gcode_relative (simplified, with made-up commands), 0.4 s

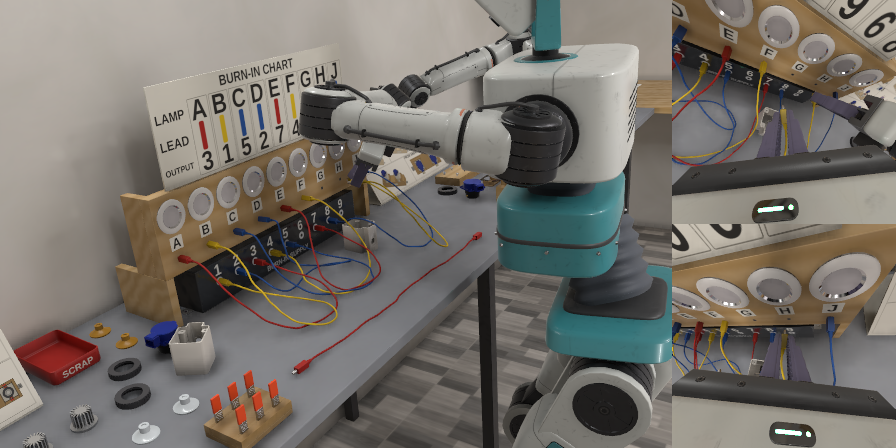R 583 -266 936, 61 15 -78, -19 -92 -33, 11. L 518 -149 967, 55 -37 -74, 9 -86 50, 11. Base. Camera -138 1121 1393, 47 -81 -35, -88 -46 -11

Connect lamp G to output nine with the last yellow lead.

T1 G91 G1 X8.1 Y0.9 Z-68.8 A0.6 B-0.7 C1.6 S0.0
T2 G91 G1 X68.4 Y-27.5 Z-24.5 A-3.1 B-2.9 C-9.9 S0.0
